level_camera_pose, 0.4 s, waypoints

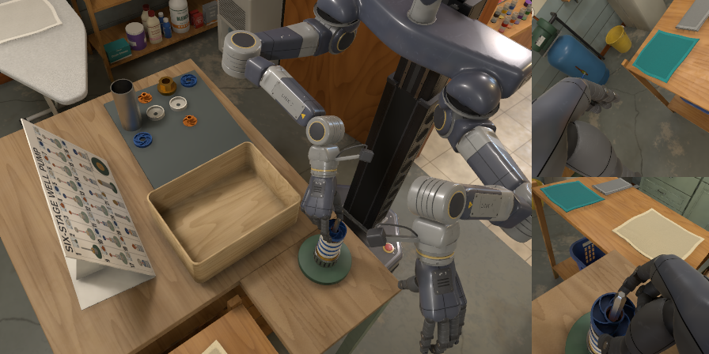R 207 949 535, 38 90 -20, -47 0 -88, 33, tips 16 14 124, 15 80 125, 7 45 63, -10 43 56, -22 42 51. L 304 796 273, 0 100 0, -21 0 98, 96, tips 15 12 123, 21 -106 124, 4 -106 125, -13 -107 122, -28 -104 102. Base. Camera 1126, 4 81 58, 100 -5 0
R552737384538590480453500412033t500500500i500500500m500500500r500500500l500500500 L576699318500600500479500598096t500500500i500500500m500500500r500500500l500500500 B500500500

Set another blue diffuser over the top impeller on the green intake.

R552740384538590480453500412018t501512499i501488499r500499500l501499500
